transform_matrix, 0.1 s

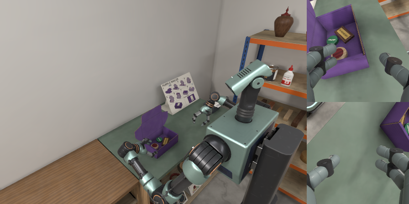R 451 -281 132, 17 47 -87, 60 65 47, 55, tips 0 -37 145, 12 36 147, -12 35 146. L 506 142 130, 3 -85 -53, -94 15 -30, 66, tips 0 42 146, 12 -40 146, -12 -41 147. Base. Camera -185 706 1008, 65 -56 -51, -67 -74 -4
right matrix: -0.781 0.602 0.167 0.451 0.600 0.647 0.471 -0.281 0.175 0.468 -0.866 0.132; gripper: 0.055; thumb: 0.000 -0.037 0.145; index: 0.012 0.036 0.147; middle: -0.012 0.035 0.146
left matrix: -0.329 -0.944 0.033 0.506 -0.511 0.148 -0.847 0.142 0.794 -0.295 -0.531 0.130; gripper: 0.066; thumb: 0.000 0.042 0.146; index: 0.012 -0.040 0.146; middle: -0.012 -0.041 0.147
base: 0.000 0.000 0.000

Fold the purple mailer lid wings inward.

right matrix: -0.772 0.617 0.154 0.455 0.600 0.625 0.500 -0.270 0.212 0.478 -0.852 0.132; gripper: 0.053; thumb: 0.000 -0.034 0.145; index: 0.012 0.033 0.147; middle: -0.012 0.033 0.146
left matrix: -0.350 -0.935 0.057 0.516 -0.485 0.129 -0.865 0.142 0.801 -0.330 -0.499 0.138; gripper: 0.063; thumb: 0.000 0.038 0.146; index: 0.012 -0.036 0.146; middle: -0.012 -0.037 0.147
